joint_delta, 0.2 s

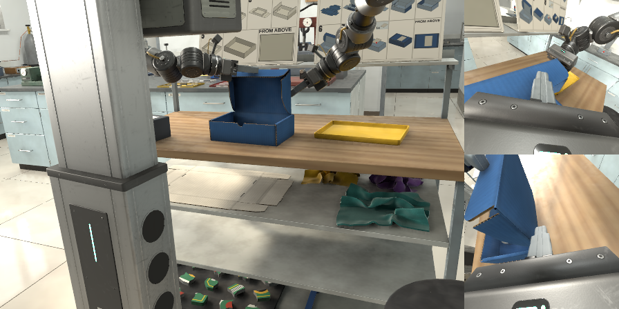R joints 80 23 -123 63 -4 43 -115, 625 -84 138, -3 82 -57, 100 4 0, 0. L joints 58 34 -106 112 33 -29 -125, 551 19 221, 70 -69 -18, -70 -71 2, 0. Torso joints 836. Base. Camera -595 -582 331, 81 50 -29, 51 -86 -5

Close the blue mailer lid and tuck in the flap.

R499505503556501445500501 L450486503521559469443501 B500500500
